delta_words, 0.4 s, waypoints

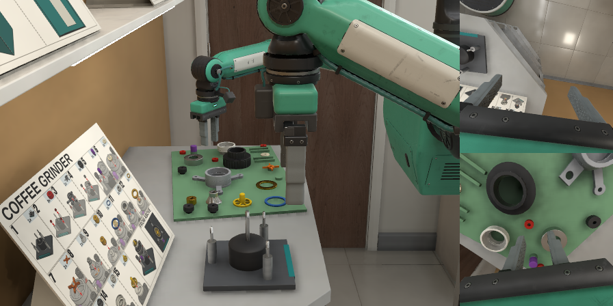R -72 497 1505, -1 100 1, -60 0 -80, 36. L 71 256 626, 0 100 0, -4 0 -100, 110. Camera 1457, -1 34 94, 100 3 0

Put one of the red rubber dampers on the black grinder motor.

R right 14 down 34 away 8 tipaway 0 L right 0
